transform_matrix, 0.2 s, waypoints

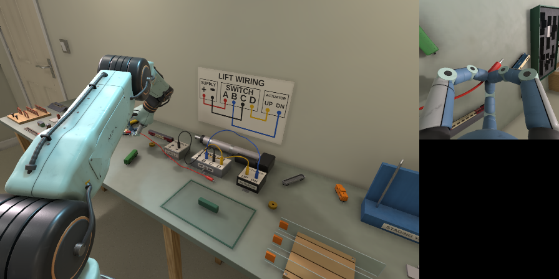R 505 463 930, -26 54 -80, 61 73 30, 1, tips 0 -10 133, 5 2 130, -8 6 134. Base. Camera -55 -287 1391, 74 45 -49, 53 -85 2
matrix: -0.747 0.610 -0.263 0.505 0.408 0.734 0.543 0.463 0.525 0.299 -0.797 0.930; gripper: 0.001; thumb: 0.000 -0.010 0.133; index: 0.005 0.002 0.130; middle: -0.008 0.006 0.134
base: 0.000 0.000 0.000

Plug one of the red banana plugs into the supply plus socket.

matrix: -0.752 0.607 -0.256 0.493 0.415 0.738 0.532 0.457 0.511 0.294 -0.807 0.949; gripper: 0.000; thumb: 0.000 0.000 0.126; index: -0.004 -0.002 0.123; middle: 0.005 -0.003 0.121
